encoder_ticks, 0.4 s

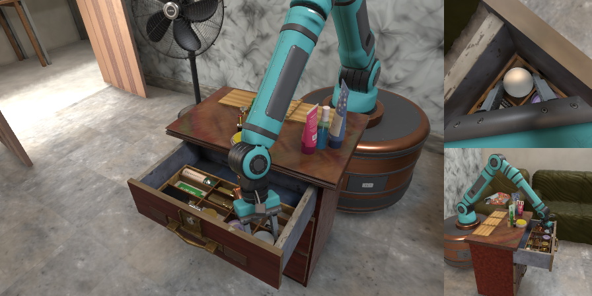R joints -11 37 100 30 35 99, 876 227 502, 12 32 -94, 93 -36 0, 60. Camera 1217 555 1152, -47 -65 -59, -77 63 -8
1921,2468,3188,2392,2449,3171,60

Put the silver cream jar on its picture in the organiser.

1920,2461,3186,2384,2458,3181,75
